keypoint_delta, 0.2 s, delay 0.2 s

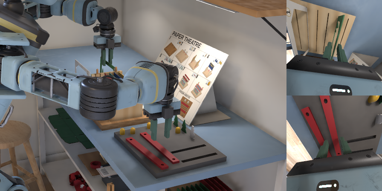R 77 685 1403, -1 100 0, 89 1 46, 38. L -140 635 2014, -1 100 0, 90 1 43, 19. Base. Camera 1535, 1 36 93, 100 -3 0

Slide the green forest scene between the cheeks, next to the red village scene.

R500500500 L500503501483500490517500506 B500500500
